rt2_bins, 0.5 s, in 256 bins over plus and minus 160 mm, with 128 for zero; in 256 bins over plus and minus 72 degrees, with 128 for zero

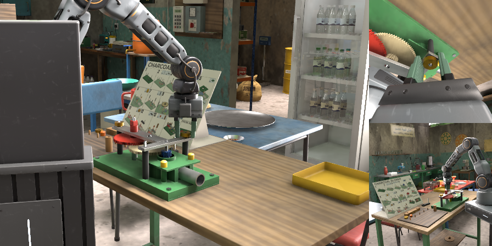R 160 -403 129, 0 0 -100, -27 -96 0, 34. Base. Camera -1087 -109 474, 95 -22 -24, -22 -97 1

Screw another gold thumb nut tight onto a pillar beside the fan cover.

0 128 128 128 128 128 128 199 128 128 128
